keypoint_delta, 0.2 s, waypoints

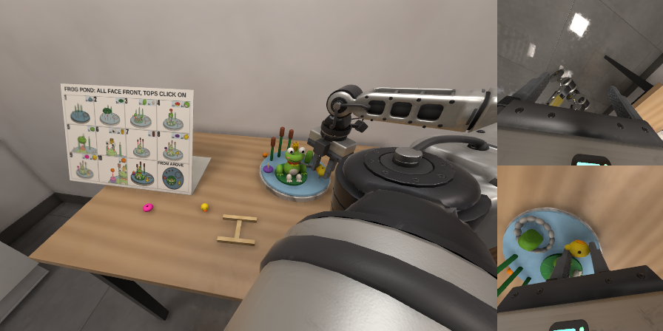R 218 348 401, 1 100 1, 53 0 -85, 34. L -458 277 -129, 0 100 0, -13 0 99, 110. Base. Head -53 39. Camera 410, 0 63 77, 100 0 0

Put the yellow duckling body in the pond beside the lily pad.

R500506500505501492495500508 L501500500 B500500500 E501500
